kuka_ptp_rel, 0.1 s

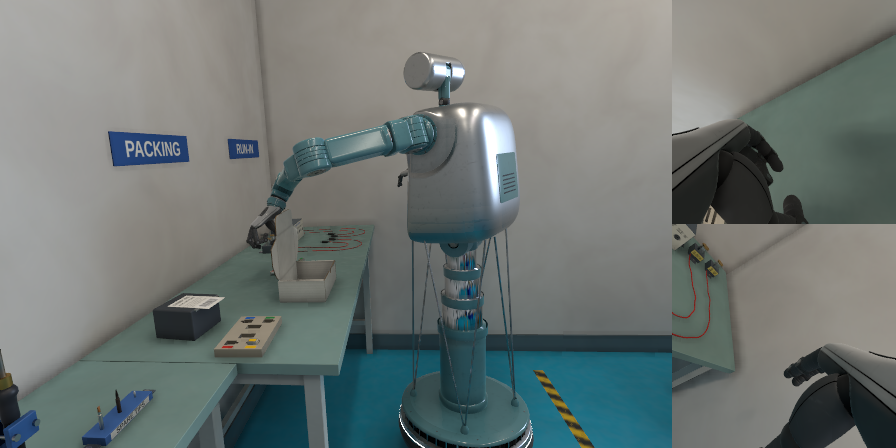R joints 76 86 -88 122 18 -62 68, 480 -480 221, 23 -39 -89, 94 -17 31, 96, tips 15 -12 123, 21 106 124, 4 106 125. L joints 80 61 -94 91 52 -90 104, 472 470 123, -18 -1 -98, -32 -95 7, 19, tips 17 -23 107, 17 -70 108, 6 -44 74. Torso joints 340. Base. Camera -555 1322 421, 64 -75 -17, -77 -64 -6

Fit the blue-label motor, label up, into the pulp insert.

R: PTP_REL {A1 -0.04, A2 0.00, A3 -0.03, A4 -0.01, A5 -0.07, A6 0.02, A7 0.06}
L: PTP_REL {A1 -0.07, A2 -3.44, A3 -0.89, A4 -0.76, A5 -0.94, A6 -0.55, A7 0.45}
